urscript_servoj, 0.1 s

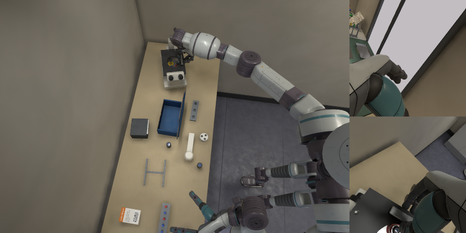R joints 91 57 -61 37 66 -102 149, 694 -829 146, 36 4 -93, -93 -12 -36, 25, tips 21 36 153, 33 82 154, 9 82 154. L joints 83 35 -29 133 20 -115 120, 690 179 578, 78 -42 -47, -47 -88 1, 119, tips 21 14 152, 30 -130 154, 6 -130 154. Torso joints 493. Base. Camera 709 177 1518, 2 -38 -92, -100 -2 -2
servoj([1.5900, 1.0033, -1.0694, 0.6415, 1.1565, -1.7770, 2.6009]) # right
rq_move(201) # right
set_thumb([0.021, 0.036, 0.153]) # right
set_index([0.033, 0.082, 0.154]) # right
set_middle([0.009, 0.082, 0.154]) # right
servoj([1.4445, 0.6112, -0.5064, 2.3228, 0.3432, -2.0010, 2.0980]) # left
rq_move(0) # left
set_thumb([0.021, 0.014, 0.152]) # left
set_index([0.030, -0.130, 0.154]) # left
set_middle([0.006, -0.130, 0.154]) # left
set_torso([0.493])
set_base([0.000, 0.000, 0.0000])

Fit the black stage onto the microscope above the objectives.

servoj([1.5891, 1.0050, -1.0676, 0.6467, 1.1581, -1.7769, 2.6035]) # right
set_thumb([0.021, 0.035, 0.153]) # right
set_index([0.033, 0.083, 0.154]) # right
set_middle([0.009, 0.083, 0.154]) # right
set_base([0.000, 0.000, -0.0001])
